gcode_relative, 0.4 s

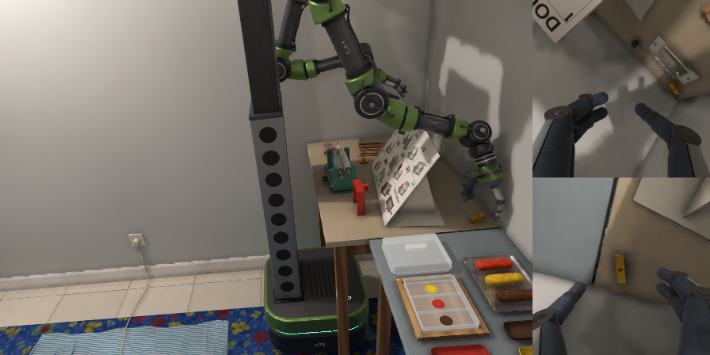R 552 -334 861, 0 0 -100, -38 93 0, 98, tips 0 -58 145, 12 57 147, -12 57 147. L 428 204 1064, 75 -24 -62, -27 74 -62, 37, tips 0 28 145, 12 -26 147, -12 -26 146. Base. Camera -43 -1403 1659, -7 86 -50, 99 1 -12

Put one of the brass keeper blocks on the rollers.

T1 G91 G1 X-1.6 Y-0.9 Z-21.2 A-0.1 B-0.4 C0.0 S70.8
T1 M100 (thumb) 0.0 14.9 0.3
T1 M100 (index) 0.0 -14.2 0.2
T1 M100 (middle) 0.0 -13.8 0.0
